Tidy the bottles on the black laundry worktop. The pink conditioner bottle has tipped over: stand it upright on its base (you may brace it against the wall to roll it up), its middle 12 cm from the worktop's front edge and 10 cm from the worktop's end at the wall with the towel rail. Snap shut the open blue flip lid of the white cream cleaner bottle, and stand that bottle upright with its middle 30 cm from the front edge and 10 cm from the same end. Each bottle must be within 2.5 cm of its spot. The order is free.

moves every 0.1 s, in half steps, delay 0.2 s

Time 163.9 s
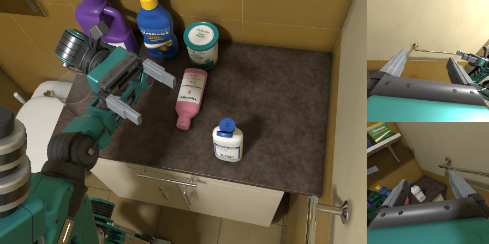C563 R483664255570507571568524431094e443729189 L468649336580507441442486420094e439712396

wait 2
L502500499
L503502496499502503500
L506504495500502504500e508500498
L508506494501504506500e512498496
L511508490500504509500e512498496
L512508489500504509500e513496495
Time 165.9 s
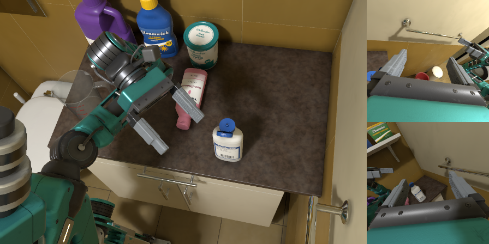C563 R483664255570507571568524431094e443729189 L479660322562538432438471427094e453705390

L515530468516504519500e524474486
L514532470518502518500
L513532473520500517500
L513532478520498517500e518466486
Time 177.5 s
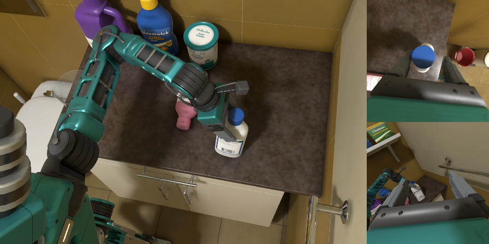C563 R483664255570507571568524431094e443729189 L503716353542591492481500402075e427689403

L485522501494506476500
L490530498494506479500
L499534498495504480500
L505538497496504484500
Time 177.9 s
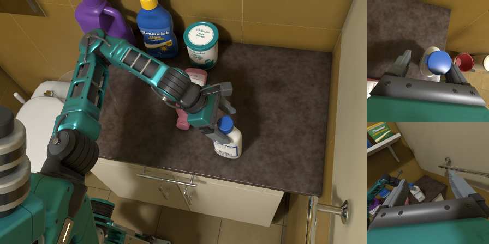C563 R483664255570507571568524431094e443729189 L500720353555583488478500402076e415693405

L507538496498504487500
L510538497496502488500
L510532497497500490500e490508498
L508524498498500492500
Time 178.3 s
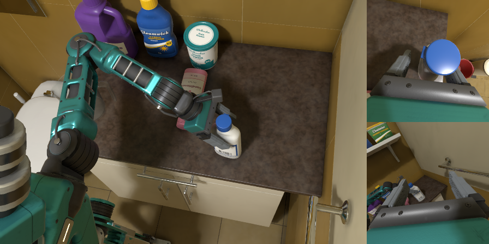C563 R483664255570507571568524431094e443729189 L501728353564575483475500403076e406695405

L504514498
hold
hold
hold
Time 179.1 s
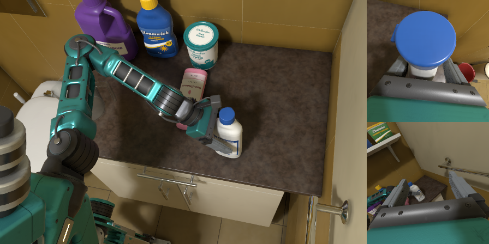C563 R483664255570507571568524431094e442729189 L503733352568571482474500403076e405696404

hold
hold
hold
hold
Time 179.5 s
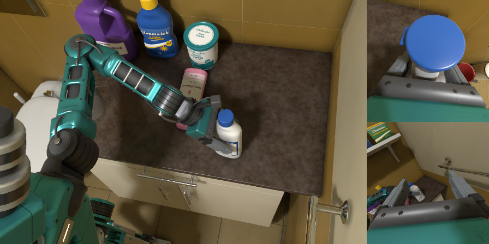C563 R483664255570507571568524431094e442729189 L503733352568571482474500403076e405696404

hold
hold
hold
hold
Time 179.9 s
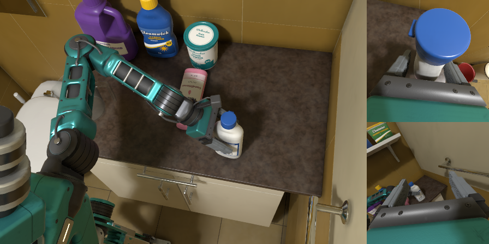C563 R483664255570507571568524431094e442729189 L503733352568571482474500403076e405696404

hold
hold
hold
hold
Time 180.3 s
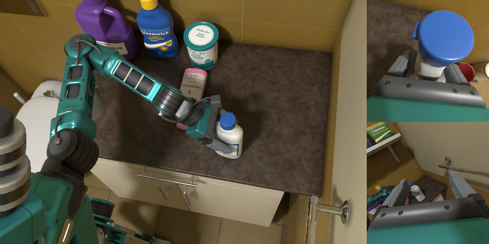C563 R483664255570507571568524431094e442729189 L503733352568571482474500403076e405696404

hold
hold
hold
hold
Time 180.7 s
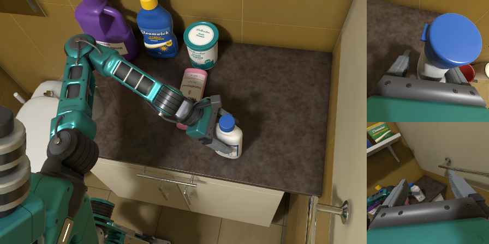C563 R483664255570507571568524431094e442729189 L503733352568571482474500403076e405696404

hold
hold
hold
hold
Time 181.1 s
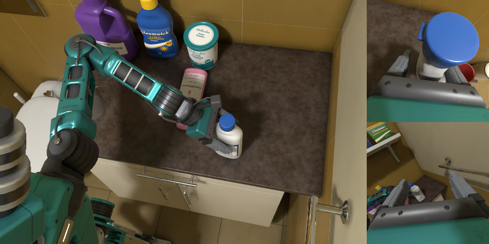C563 R483664255570507571568524431094e442729189 L503733352568571482474500403076e405696404

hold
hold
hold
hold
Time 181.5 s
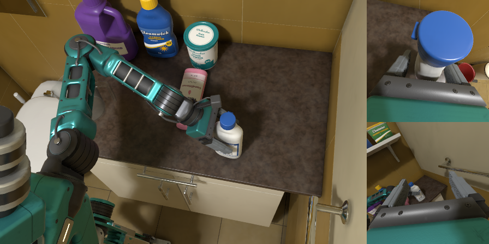C563 R483664255570507571568524431094e442729189 L503733352568571482474500403076e405696404

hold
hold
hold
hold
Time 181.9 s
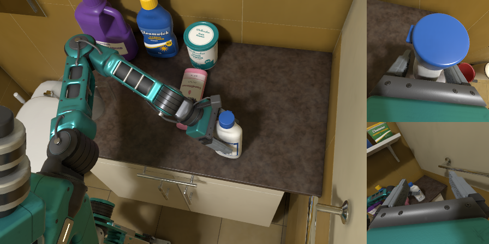C563 R483664255570507571568524431094e442729189 L503733352568571482474500403076e405696404

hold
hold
L500500500500502500493
hold
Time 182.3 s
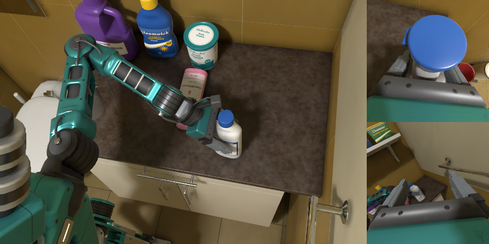C563 R483664255570507571568524431094e442729189 L503733352568571482474500403076e405696404

L500500500500500500500
hold
L500500500500500500493
hold
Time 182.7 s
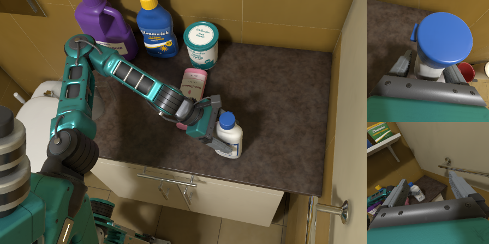C563 R483664255570507571568524431094e442729189 L503733352568571481474500403069e405696404

L500500500500500500493
hold
L500500500500500500493
hold
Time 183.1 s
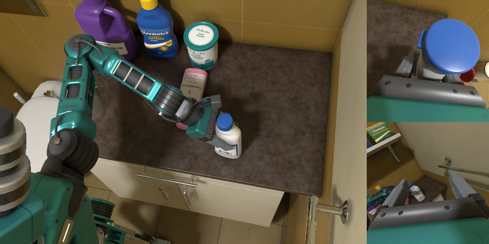C563 R483664255570507571568524431094e442729189 L503733352568571481474500404055e405696404

L500500500500500500493
hold
L500496500500500500493
L501486502
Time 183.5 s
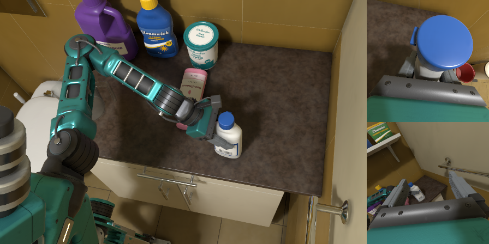C563 R483664255570507571568524431094e442729189 L503733352568571482474500404050e405696404

L504472503500498500500
L511460508499494498500
L515456512499492498500
L516466514500492500500
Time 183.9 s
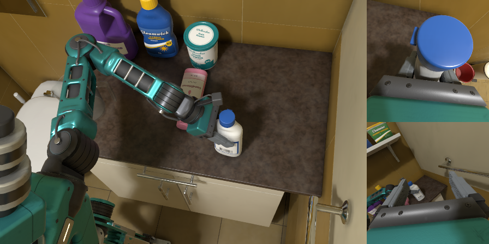C563 R483664255570507571568524431094e442729189 L503730353568571482475500403050e405696404

L514480511502492499500
L507490505
hold
hold
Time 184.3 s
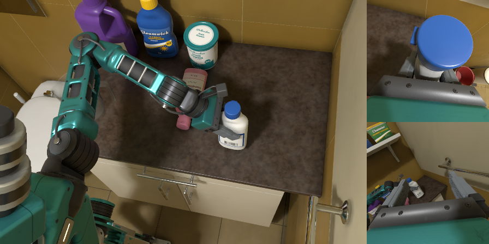C563 R483664255570507571568524431094e442729189 L507725355569571487481500402050e409695405

hold
L512496510499496498500
L526496520499490498500
L540498531500486500500
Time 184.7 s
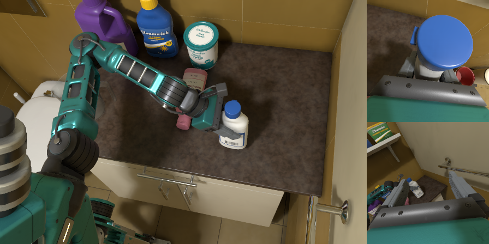C563 R483664255570507571568524431094e442729189 L507724356569571487481500402050e409695405

L553498543500482500500
L565498552500476500500
L575498559500472500500
L577498559500472500500
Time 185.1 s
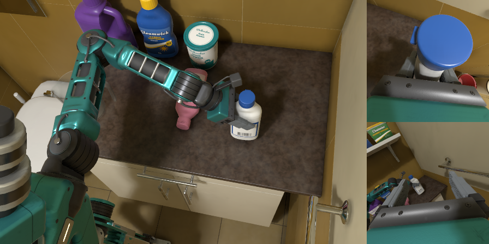C563 R483664255570507571568524431094e442729189 L518725364570571495494500400050e415693405

L576496562501472497500
L576496562501472497500
L576496562500470500500
L576496560500472500500
